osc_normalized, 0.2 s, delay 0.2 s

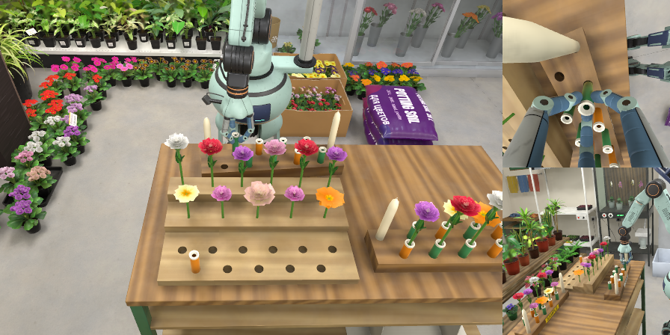R 373 -60 106, 6 -3 -100, -72 69 -7, 15, tips 0 -15 145, 14 8 146, -12 8 146. Base. Camera 1262 -60 820, -73 4 -69, 3 100 3

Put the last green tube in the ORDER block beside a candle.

[-0.002, 0.005, -0.060, 0.000, 0.000, 0.000, 1.00, 0.000, 0.000, 0.000, 0.000, 0.000, 0.000, 0.000, 0.000, 0.000, 0.000, 0.000, 0.000]
